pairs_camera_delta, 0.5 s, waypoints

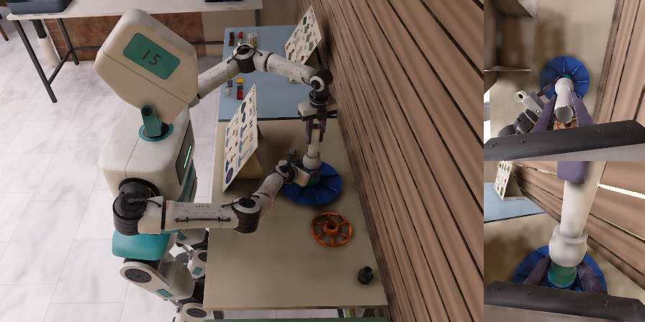R 282 32 1546, 61 -8 79, 73 46 -51, 59. L 272 -83 1427, 5 71 71, 96 -22 16, 35. Base. Camera 1212, -5 -71 -71

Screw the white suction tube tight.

R: position x=+0 y=+1 z=+0 rotation rx=+0.0 ry=+0.0 rz=+0.1 grip=-9 | L: position x=+0 y=+1 z=+1 rotation rx=+3.1 ry=+44.6 rz=+44.5 grip=-10 | base forward=+0 left=+0 turn_left=+0.0
